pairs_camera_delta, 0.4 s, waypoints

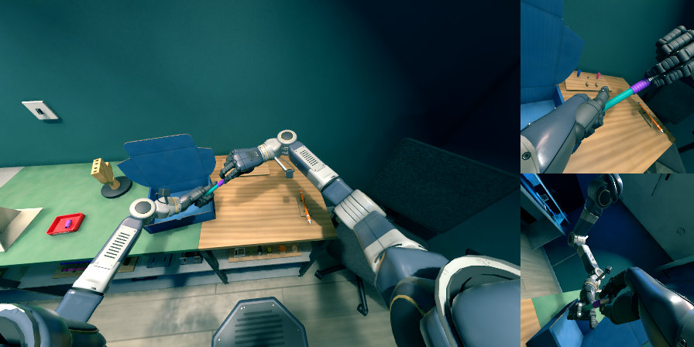R -111 16 588, -73 52 44, -52 0 -86, 5, tips 14 37 124, 25 57 126, 6 57 125, -9 40 60, -21 40 54. L -159 113 655, 87 41 29, -9 70 -71, 0, tips 54 -100 78, 23 -46 57, 5 -43 52, -12 -41 48, -29 -38 49. Base. Head -5 48. Camera 1482, 0 -67 -74

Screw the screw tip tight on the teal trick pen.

R: position x=+1 y=+0 z=-1 rotation rx=-19.3 ry=+13.4 rz=+11.9 grip=-5 thumb thumb_x=+3 thumb_y=+20 thumb_z=-7 index index_x=-3 index_y=-10 index_z=-4 middle middle_x=+0 middle_y=-9 middle_z=-5 ring ring_x=-1 ring_y=+1 ring_z=-3 little little_x=+0 little_y=+1 little_z=-2 | L: position x=+1 y=+0 z=+0 rotation rx=+0.0 ry=-0.1 rz=+0.1 thumb thumb_x=+0 thumb_y=+0 thumb_z=+0 index index_x=+1 index_y=-1 index_z=-2 middle middle_x=+0 middle_y=-2 middle_z=+0 ring ring_x=+0 ring_y=-2 ring_z=-2 little little_x=+0 little_y=-1 little_z=-4 | base forward=+0 left=+0 turn_left=+0.0 | head pan=+0.1 tilt=-0.1
